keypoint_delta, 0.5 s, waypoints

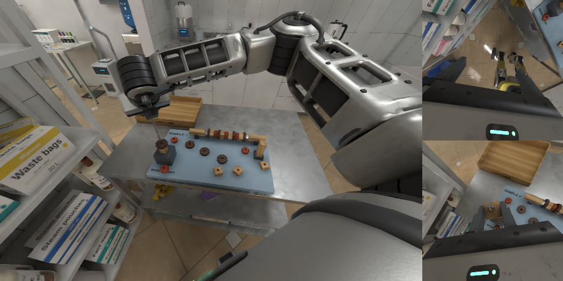R -199 262 380, -33 74 59, 87 0 49, 33. L -358 124 33, 0 100 0, 90 0 44, 110. Head -26 47. Camera 546, 0 72 69, 100 0 0

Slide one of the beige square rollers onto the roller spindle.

R501615501511504504492503493 L499500502501501499501501499
